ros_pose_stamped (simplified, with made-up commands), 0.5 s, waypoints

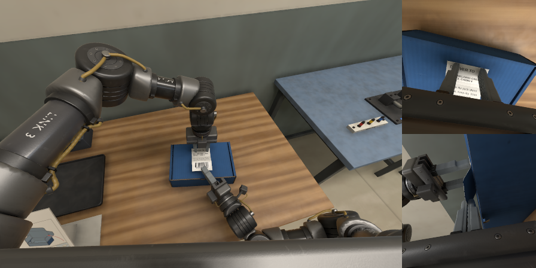R 397 -23 95, 85 52 0, 0 0 -100, 0. L 496 -14 90, 1 0 -100, 3 -100 0, 36. Base. Head -2 53. Camera 123 -2 695, 60 -2 -80, -3 -100 0
right_pose: {position: {x: 0.3967, y: -0.0233, z: 0.0949}, orientation: {x: -0.616, y: 0.346, z: -0.345, w: 0.617}}
right_gripper: {position: 0.0002}
left_pose: {position: {x: 0.4956, y: -0.0140, z: 0.0896}, orientation: {x: -1.000, y: -0.017, z: -0.003, w: 0.000}}
left_gripper: {position: 0.0364}
base: {forward: 0.0000, left: 0.0000, turn_left: 0.000}
head: {pan: -0.028, tilt: 0.933}

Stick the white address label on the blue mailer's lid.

right_pose: {position: {x: 0.3958, y: -0.0232, z: 0.0947}, orientation: {x: -0.615, y: 0.349, z: -0.348, w: 0.616}}
right_gripper: {position: 0.0142}
left_pose: {position: {x: 0.4961, y: -0.0136, z: 0.0863}, orientation: {x: -1.000, y: -0.018, z: -0.003, w: 0.000}}
